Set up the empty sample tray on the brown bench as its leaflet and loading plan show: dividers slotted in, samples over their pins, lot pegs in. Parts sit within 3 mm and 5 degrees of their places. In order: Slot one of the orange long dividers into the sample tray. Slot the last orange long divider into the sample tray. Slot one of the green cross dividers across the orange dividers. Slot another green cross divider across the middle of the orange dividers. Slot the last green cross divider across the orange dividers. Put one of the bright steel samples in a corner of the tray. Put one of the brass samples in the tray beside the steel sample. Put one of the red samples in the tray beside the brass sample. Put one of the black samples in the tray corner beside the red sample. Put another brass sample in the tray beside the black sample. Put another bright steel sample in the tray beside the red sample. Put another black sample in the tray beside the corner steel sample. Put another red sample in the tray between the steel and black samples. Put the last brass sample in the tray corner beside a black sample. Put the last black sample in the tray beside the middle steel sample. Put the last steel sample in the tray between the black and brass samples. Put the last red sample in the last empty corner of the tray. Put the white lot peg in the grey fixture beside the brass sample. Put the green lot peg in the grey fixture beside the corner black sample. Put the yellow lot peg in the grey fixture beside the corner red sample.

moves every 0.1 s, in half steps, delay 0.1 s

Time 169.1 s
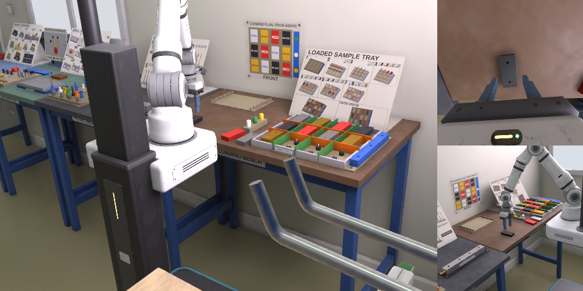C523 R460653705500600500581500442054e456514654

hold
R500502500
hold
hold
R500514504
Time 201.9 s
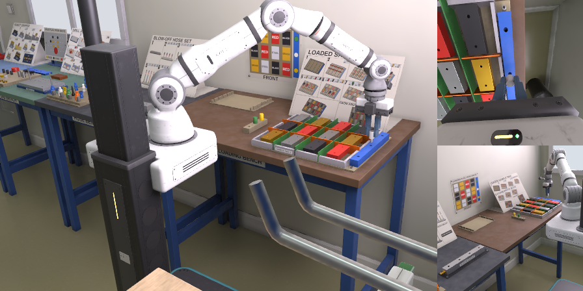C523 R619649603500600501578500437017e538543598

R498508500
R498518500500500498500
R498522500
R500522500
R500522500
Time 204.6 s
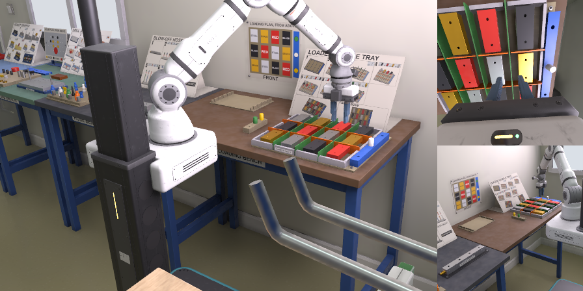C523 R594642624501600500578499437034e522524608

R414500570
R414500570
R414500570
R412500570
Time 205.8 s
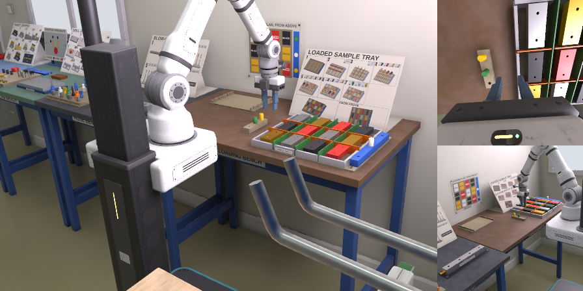C523 R538642670501600499577499437034e493510631

R448514543502500502500
R468518527
R485520513
R496516504
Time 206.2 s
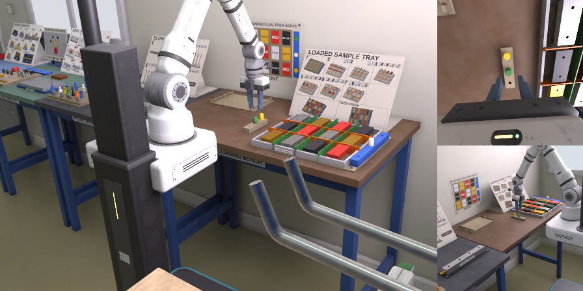C523 R526645680501600500577500437034e489511636

R500510500
hold
hold
hold
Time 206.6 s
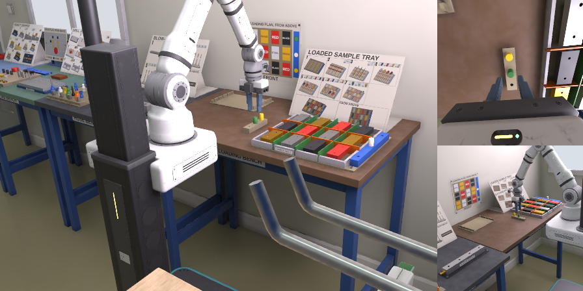C523 R526647680500600500577500437034e490512638

R502514500
R502528498
R502540500
R502542500
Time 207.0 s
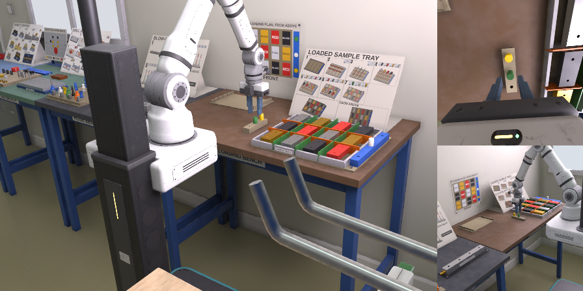C523 R526650680500600500577500437034e491514639

R500534500
R500524500
R500514500
R500506500
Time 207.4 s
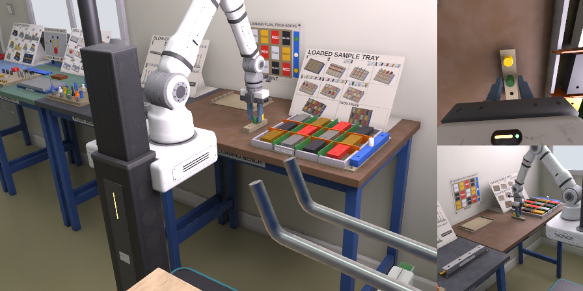C523 R526658680500600500577500437034e495518643

hold
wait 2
R500500500500500500466
hold
hold
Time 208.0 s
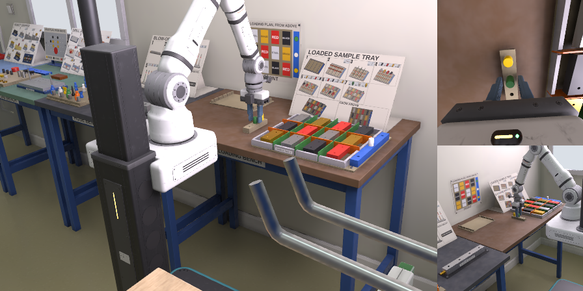C523 R526659680500600500577500437032e495519644

hold
hold
hold
R500490498
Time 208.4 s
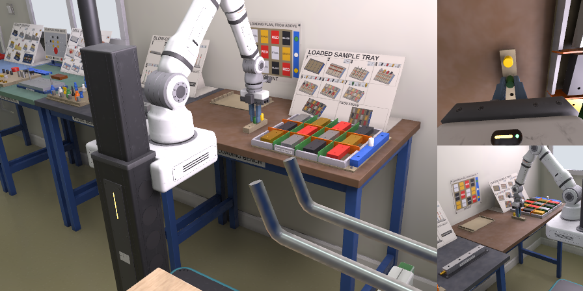C523 R526659680500600500577500437017e495519644

R500472498
R509450493
R525432486
R548432474
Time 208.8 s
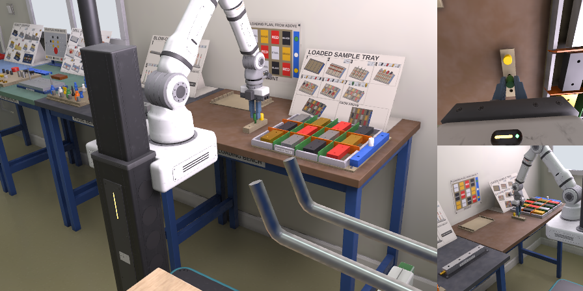C523 R527653680500600500577500437017e493515640

R573450464
R591470456
R596486451
R596494451
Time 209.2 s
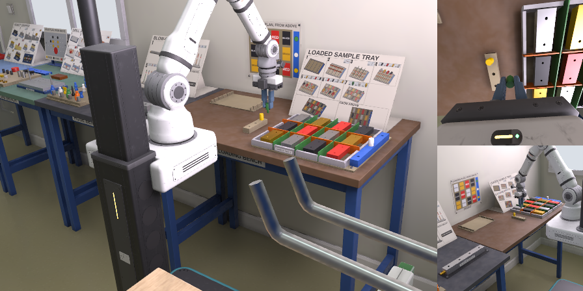C523 R541642672500600501577501437017e495512631

R594498452
R596500451
R596500451
R596500449
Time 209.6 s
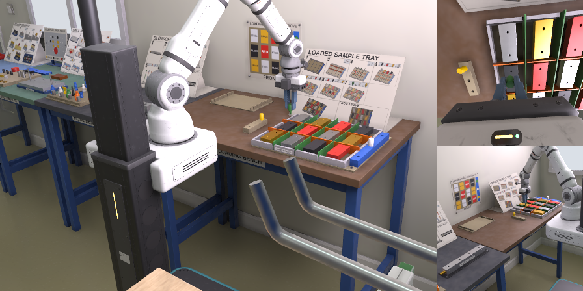C523 R562641662500600501577501437017e505516626

R596500449
R596498451
R596498451
R596500451
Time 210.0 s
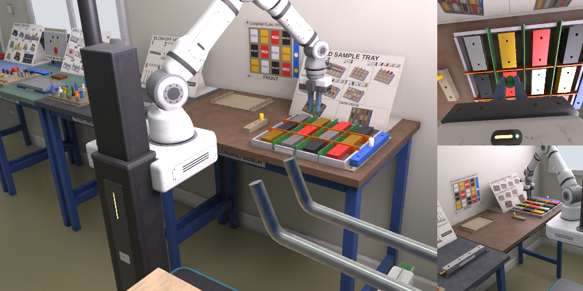C523 R583641651500600501577501437017e516522621

R596500451
R596500451
R596498451
R596500451
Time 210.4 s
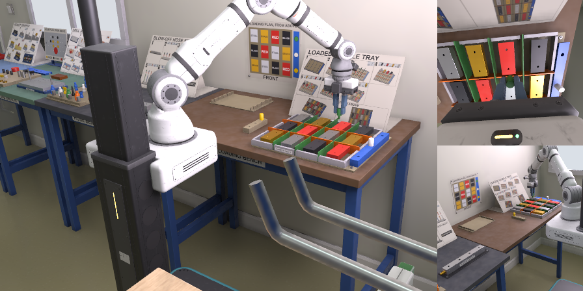C523 R604641640500600501577501437017e528532616

R596502451
R592508452
R587512456
R571520466
